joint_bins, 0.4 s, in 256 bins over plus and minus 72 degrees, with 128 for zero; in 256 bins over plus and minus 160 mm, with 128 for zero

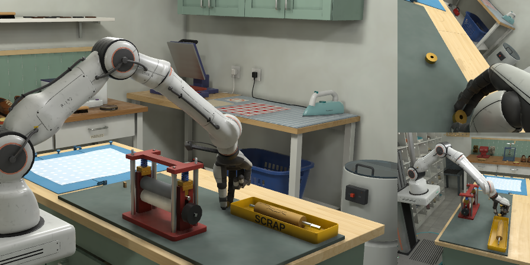R joints 11 47 81 40 39 -93, 785 -24 34, 1 0 -100, 83 56 0, 22, tips 21 44 177, 34 87 178, 9 88 179, -14 57 94, -31 55 85. Torso joints 578. Base. Camera -561 -1324 660, 67 71 -21, 73 -68 1

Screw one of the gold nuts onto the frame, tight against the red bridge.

128 128 128 128 128 128 10 129 133 125 127 130 127 127 129 125 128 128 124 129 129 124 128 128 128 128
